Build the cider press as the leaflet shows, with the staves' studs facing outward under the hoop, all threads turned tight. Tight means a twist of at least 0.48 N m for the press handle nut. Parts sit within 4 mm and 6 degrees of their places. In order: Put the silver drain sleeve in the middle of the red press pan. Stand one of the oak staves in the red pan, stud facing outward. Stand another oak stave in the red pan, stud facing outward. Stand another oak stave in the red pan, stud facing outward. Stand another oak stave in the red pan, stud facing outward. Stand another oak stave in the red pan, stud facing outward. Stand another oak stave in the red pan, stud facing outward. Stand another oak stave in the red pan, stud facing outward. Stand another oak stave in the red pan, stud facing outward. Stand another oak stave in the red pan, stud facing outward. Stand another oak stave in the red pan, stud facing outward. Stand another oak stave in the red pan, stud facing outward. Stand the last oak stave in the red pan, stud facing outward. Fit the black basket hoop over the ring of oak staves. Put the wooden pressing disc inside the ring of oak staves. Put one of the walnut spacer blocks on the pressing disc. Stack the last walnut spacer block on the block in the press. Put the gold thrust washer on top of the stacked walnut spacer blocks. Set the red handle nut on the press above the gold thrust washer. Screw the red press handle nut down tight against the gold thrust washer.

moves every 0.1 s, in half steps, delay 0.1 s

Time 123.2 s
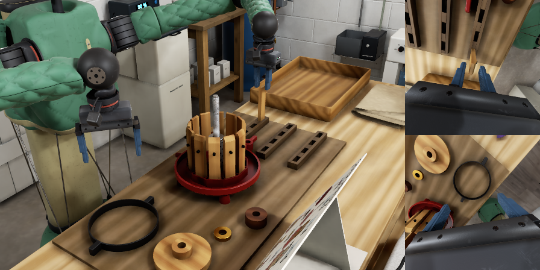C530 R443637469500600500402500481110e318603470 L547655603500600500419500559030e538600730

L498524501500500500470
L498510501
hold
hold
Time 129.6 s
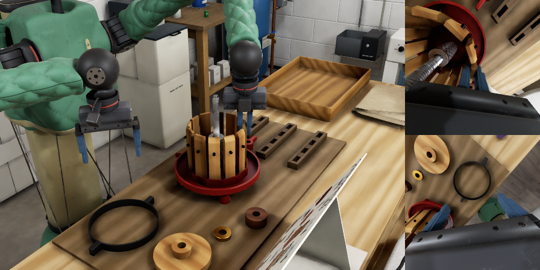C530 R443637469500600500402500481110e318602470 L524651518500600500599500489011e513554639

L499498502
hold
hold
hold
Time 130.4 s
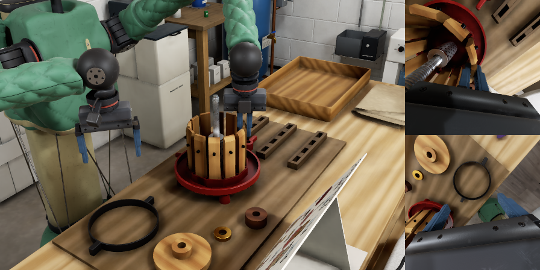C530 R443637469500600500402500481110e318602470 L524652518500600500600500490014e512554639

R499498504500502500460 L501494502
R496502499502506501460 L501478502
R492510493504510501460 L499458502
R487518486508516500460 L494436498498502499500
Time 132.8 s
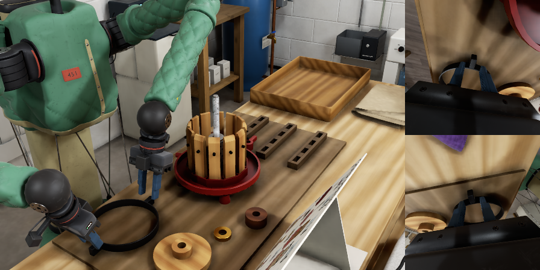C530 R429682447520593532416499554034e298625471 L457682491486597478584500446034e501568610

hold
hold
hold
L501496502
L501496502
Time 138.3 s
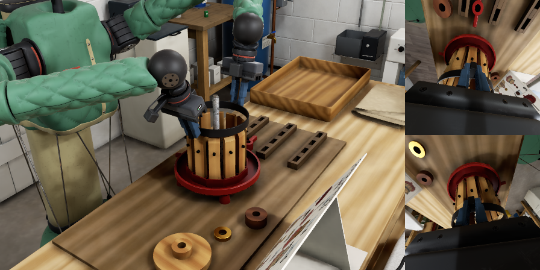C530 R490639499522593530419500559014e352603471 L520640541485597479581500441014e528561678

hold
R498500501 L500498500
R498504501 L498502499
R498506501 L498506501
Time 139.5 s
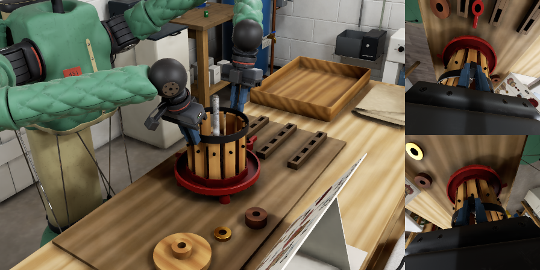C530 R490644499522593531419500559014e352605471 L520645541485597480581500441014e529563677

R498510501 L498510501
R498510501 L498508499
R498510501 L500508500
R498510501 L500508500
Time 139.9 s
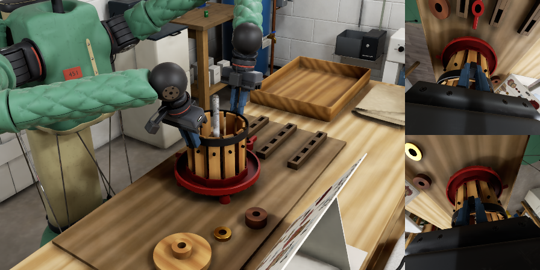C530 R490647499522593531419500559014e352607471 L520647541485597480581500441014e530564676

R498508501 L498508501
R498508501 L498508501
R498508501 L498508501
R498510501 L498508501
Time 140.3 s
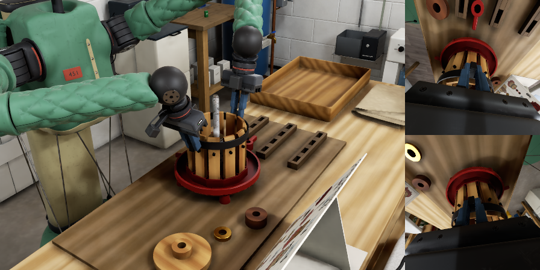C530 R490649499522593531419500559014e351608470 L520650541485597480581500441014e530565676

R498510501 L498508501e505512483
R498506501 L498506499e503512482
Le504512485
R498498501 L498498501
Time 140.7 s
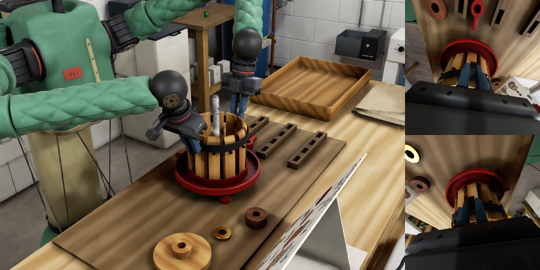C530 R490651499522593531419500559014e351608470 L520652541485597480581500441014e530565675

hold
hold
hold
hold
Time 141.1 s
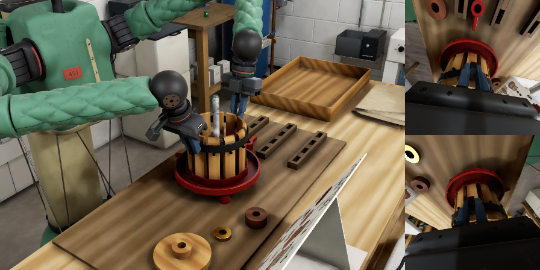C530 R490651499522593530419500559014e351608470 L520652541485597479581500441014e530565676

hold
hold
hold
hold
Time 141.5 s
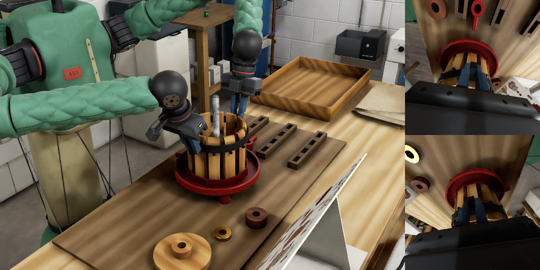C530 R490651499522593530419500559014e351608470 L520652541485597480581500441014e530565675

hold
hold
hold
hold
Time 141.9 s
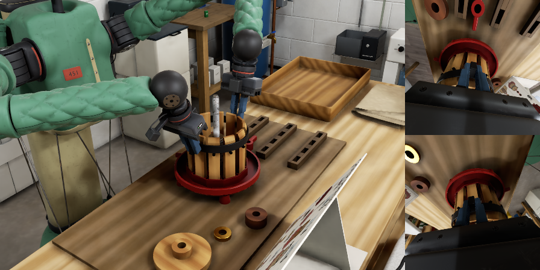C530 R490651499522593530419500559014e351608470 L520652541485597480581500441014e530565676

hold
hold
hold
hold
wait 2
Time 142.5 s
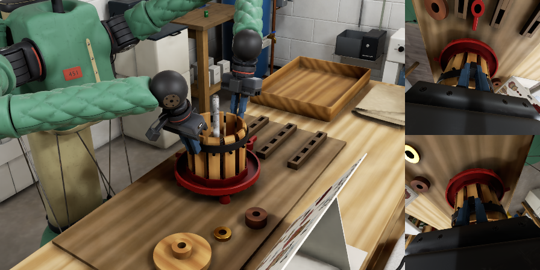C530 R490651499522593530419500559014e351608470 L520652541485597480581500441014e530565676

hold
hold
R498498501500500500516 L498498501498500499516
hold
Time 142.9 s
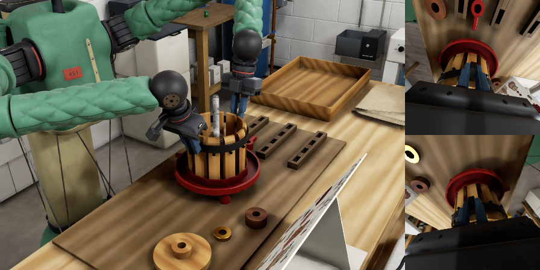C530 R490651499522593530419500559014e351608470 L520652541485597480581500441014e530565676

hold
hold
R499488502 L499488502
R499468504 L501468502
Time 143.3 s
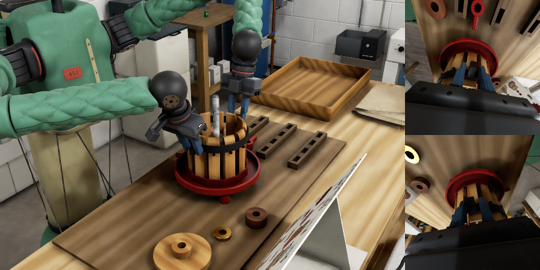C530 R490651499522593531419500559030e351609470 L520652541485597479581500441030e530565676

R497458495500502500500 L502442507500504500500
R495462482502506499500e506492502 L504416516502510501500e491486502
R494484457506512493540e490508497 L510416532503524497510
R491508424511520491500e473528492 L522436552506542493500
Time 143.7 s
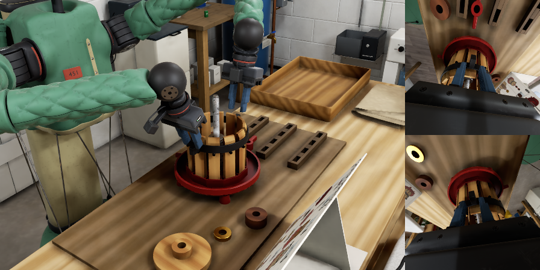C530 R489645497523592531420500560030e350606470 L521641542484597480579500439030e529562678

R488534399514528487500 L535464573509558492500
R488552390514530487500 L542486585509568490500
R488562384513532485500 L548494595508576488500e519532543
R488560390511530484500 L546496594506576487500e514526546
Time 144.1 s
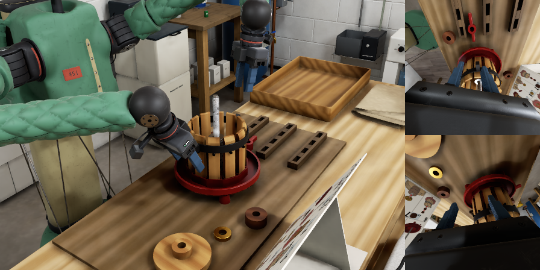C530 R487653474538586534434499575070e339616468 L528633558485599492544500410040e532565691

R485562387511530482500 L547494597504576485500e512528551
R487560388511530482500 L548496595503576484500e511532555
R489558401509526484500 L545496584500570485500e510530553
R493550425504520487500 L536498569499558489500e508526544
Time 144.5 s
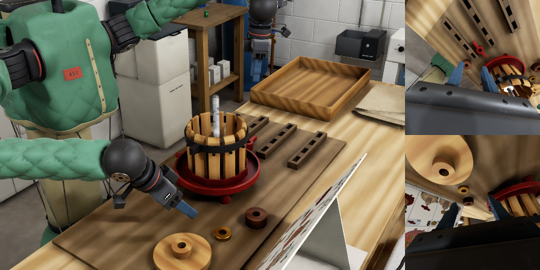C530 R484666450555578531452499588070e331626467 L539632577494600500490499401040e533570706

R495544453502514492500 L527498551500544492500
R497532480 L517498534499528496500
R499520496 L509496519499516498500
R499508502
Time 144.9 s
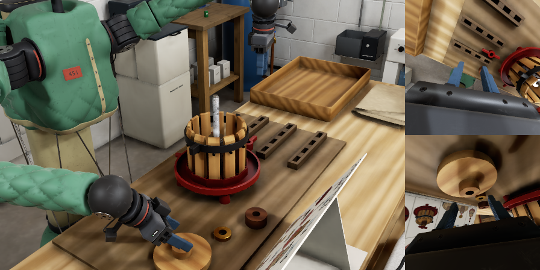C530 R483676441561575528459500591070e329631467 L544632587499600500462499407040e534574714

hold
L498498501
hold
hold
hold
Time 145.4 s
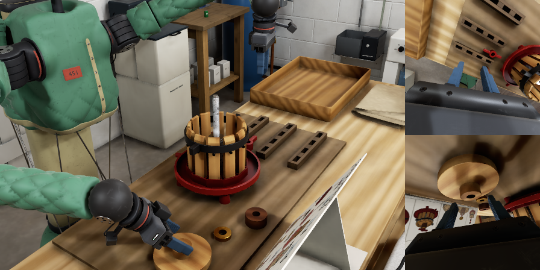C530 R483676442561575527459500591070e329631467 L544632587499600500461500408040e534574714

hold
R498496501 L497498503
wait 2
R499496502
hold
R499502502
R499510502
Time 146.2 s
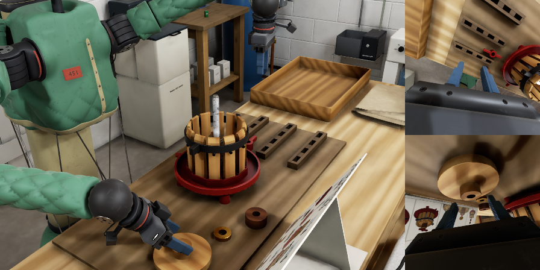C530 R483676441561575527459500591070e329631467 L544632587499600500461500408040e534574714

R499518502
R499522502
R499520502
R499514502501502498460
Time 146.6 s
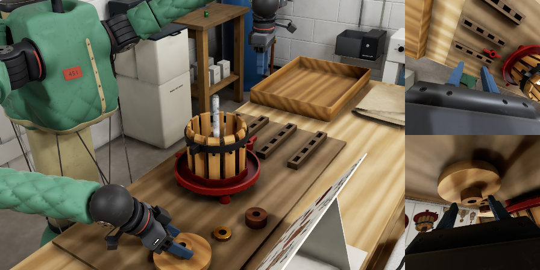C530 R483681441561575528459500591070e329633467 L544632587499600500461500408040e534574714

R499506502501502498460
R499500504500500500460
R499496504498500499460
R499496502498500499460
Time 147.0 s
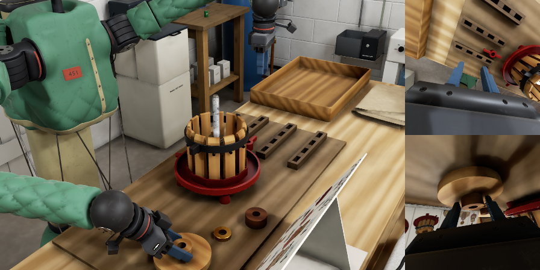C530 R484683441561574527460500591047e329634467 L544632587499600500461500408040e534574714

R498496501500500500490
R498494501500500500490
R499476504500500500490
R502454509
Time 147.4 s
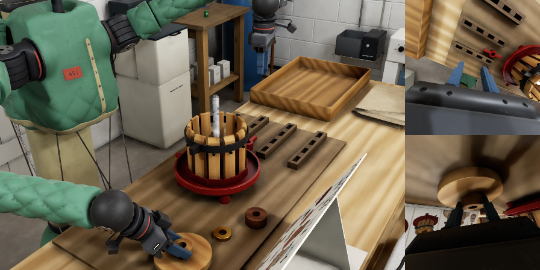C530 R484683441561574527460500591044e329634467 L544632587499600500461500408040e534574714

R506426529e517470499
R514404554
R520392576
R523392588
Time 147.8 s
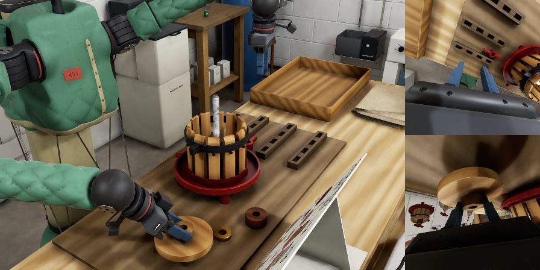C530 R485670447561574527460500591044e329628467 L544632587499600500461500408040e534574714

R523394592
R524396590e532454503
R524396588
R526392591
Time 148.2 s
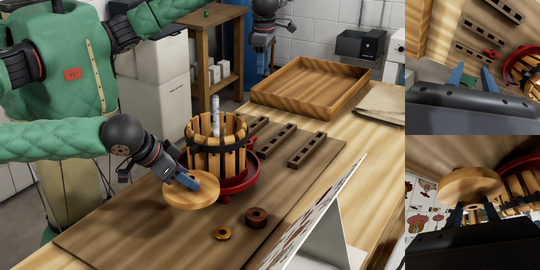C530 R491645468561574527460500592044e332614468 L544632587499600500461500408040e534574714

R522396590
R523392592e547448509
R523394592e549446512
R523400592e554450514
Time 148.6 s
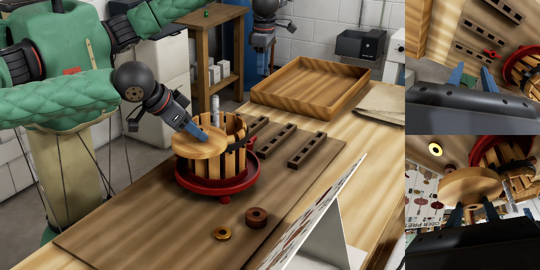C530 R496627484561574527460500591044e337606469 L544632587499600500461500408040e534574714

R526416599e558458515
R525438601e554460516
R524460603
R524476597
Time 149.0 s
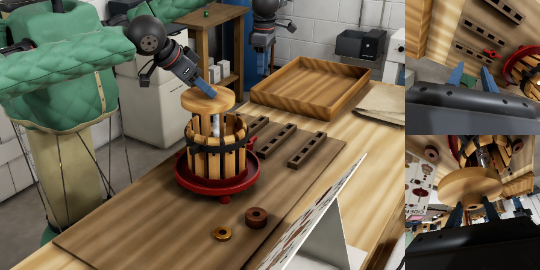C530 R502609507561575527460500591044e347593473 L544632587499600500461500408040e534574714

R517504571
R508522544
R501528519
R498522506
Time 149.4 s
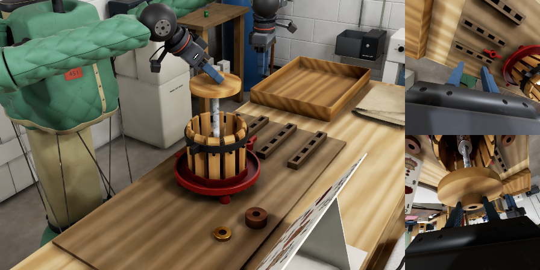C530 R506611521561574527460500591044e352592474 L544632587499600500461499408040e534574714

R496510501 L496496499
hold
hold
hold
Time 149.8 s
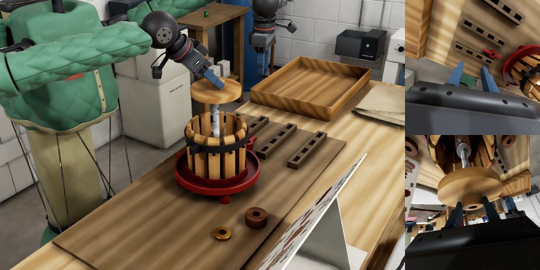C530 R506613521561574527460500591044e352593473 L544632587499600500461500408040e534574714

hold
hold
R494498498
R493498496
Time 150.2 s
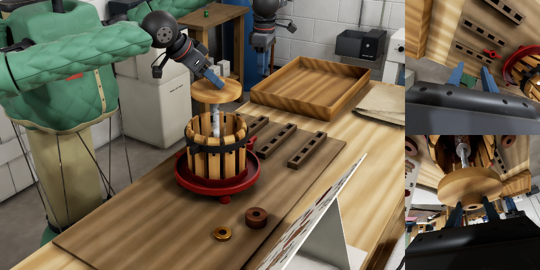C530 R506613521561574527459500591044e352593473 L544632587499600500461499408040e534574714

hold
hold
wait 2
R496502501
R496506501
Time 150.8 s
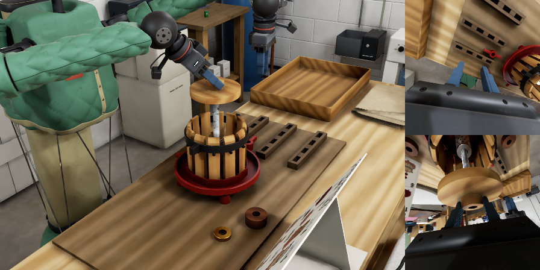C530 R506613520561574527459500591044e351593473 L544632587499600500461499408040e534574714

R496508499
R496506499
R496506499
R496504501
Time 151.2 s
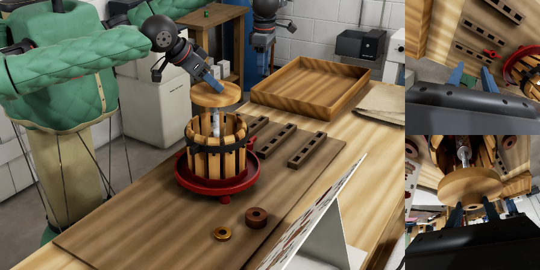C530 R506616520561574527459500591044e351594473 L544632587499600500461499408040e534574714

hold
hold
hold
R498504499
R496512499e511512499
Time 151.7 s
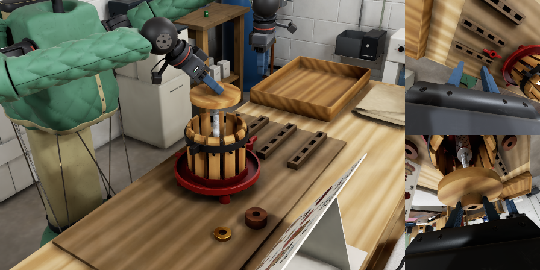C530 R506617520561574527459500591044e351595473 L544632587499600500461499408040e534574714

R496524499e509514498
R496534499e509522496
R496544501e510530495
R496544501e509526496
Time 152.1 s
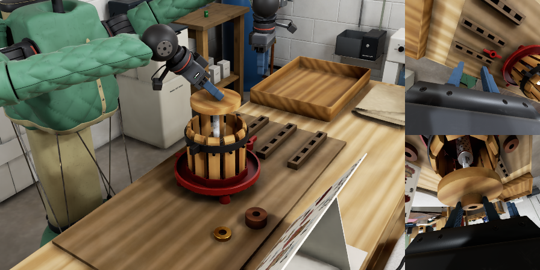C530 R506624520561574527460500591044e351598472 L544632587499600500461499408040e534574714

R496542501
R496538501
R498528501
R496518501
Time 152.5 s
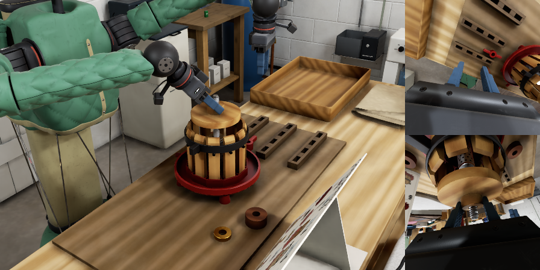C530 R506633520561574527460500591044e350601471 L544632587499600500461499408040e534574714

R496506501
hold
hold
R498496499
hold
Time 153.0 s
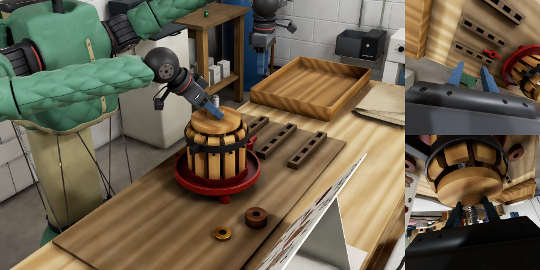C530 R506635520561574527460500591044e350602471 L544632587499600500461499408040e534574714

R498498501
R497502503
R498506501
R498508501
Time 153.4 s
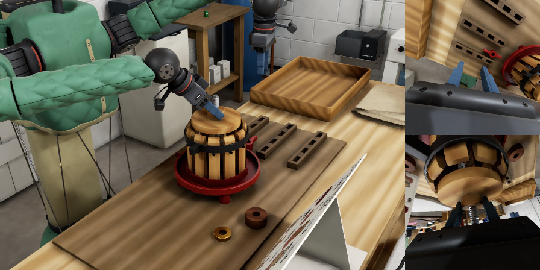C530 R506636521561574527460500591044e351602471 L544632587499600500461499408040e534574714

R496508501
R496508501
R496508499
R498508499
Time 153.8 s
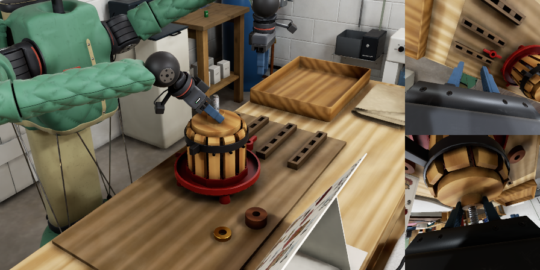C530 R506638521561574527460500591044e350603471 L544632587499600500461499408040e534574714

R498508501
R496508501
R496508501
R496508499
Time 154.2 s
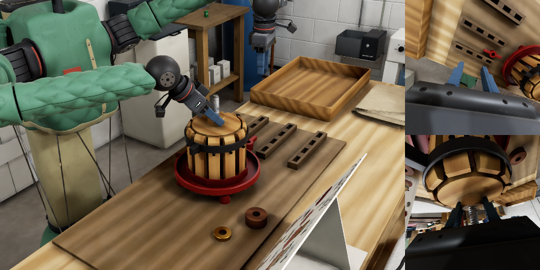C530 R506641521561574527460500591044e350605471 L544632587499600500461499408040e534574714

R498508499
R498506499
R496506501
R496508501
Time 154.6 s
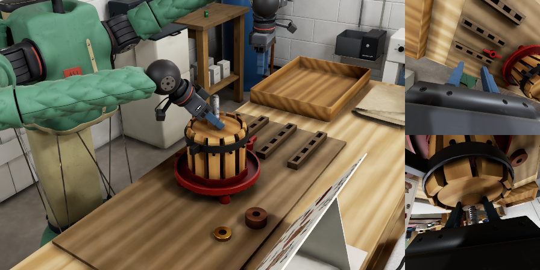C530 R506643520561574527459500591044e351606471 L544632587499600500461499408040e534574714

R496508501
R498508499
R498506499
hold
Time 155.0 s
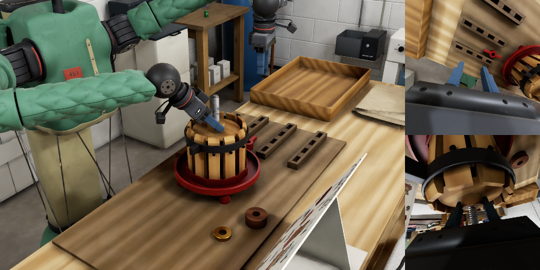C530 R506646520561574527459500591044e351607470 L544632587499600500461499408040e534574714

hold
R496496501
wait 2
R498496501500500500522
hold
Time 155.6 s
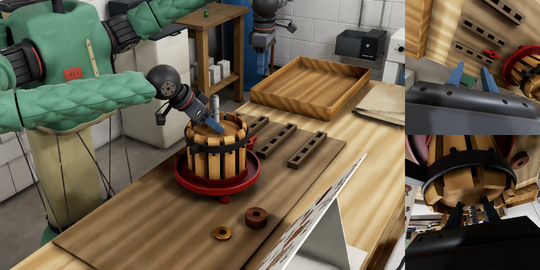C530 R506646521561574527459500591045e351607470 L544632587499600500461499408040e534574714

hold
R496498499
R496496499e508504500
R496482499e508494502
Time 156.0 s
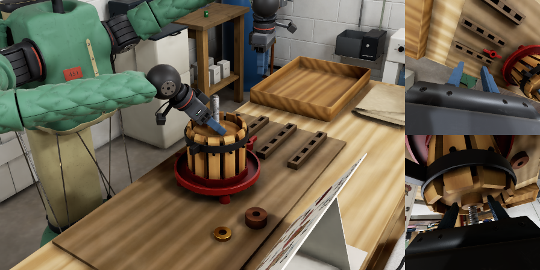C530 R506646521561574527459500591066e351607470 L544632587499600500461499408040e534574714

R496464499
R493444490499500502500
R486432475496500505500
R476448447494500513500
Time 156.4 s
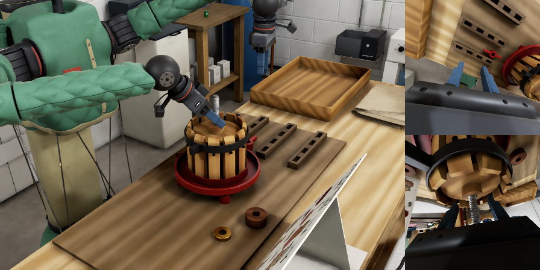C530 R505636518560576526460500591066e350602471 L544632587499600500461499408040e534574714

R469476418490500520512
R474504395488500528500e515488504
R484520383486500533500e539484509
R503530390484500535500e566486515
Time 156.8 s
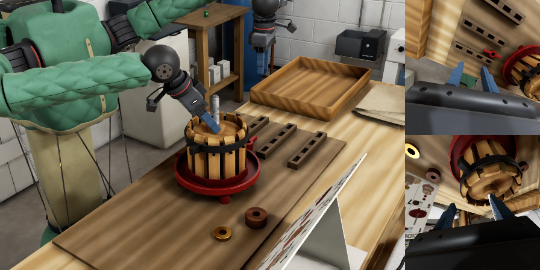C530 R500635501547586521459500591078e349599471 L544632587499600500461500408040e534574714

R520540404484500535500e588490521
R538556419484500533500
R550572433485500531500
R561586449485502529500
